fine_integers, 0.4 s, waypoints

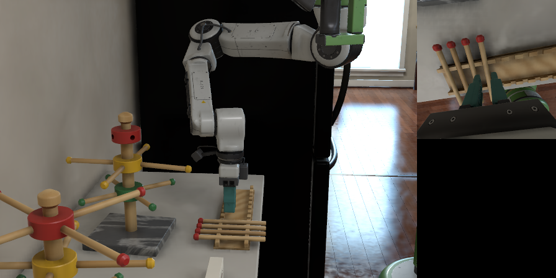R 631 40 68, 0 0 -100, -34 -94 0, 21. Base. Camera 1017 1441 671, -22 -93 -28, -97 23 -1
63052,4018,6803,30938,-5364,79,2140,0,0,0

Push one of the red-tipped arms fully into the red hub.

63065,4000,3807,30940,-5362,72,2140,0,0,2
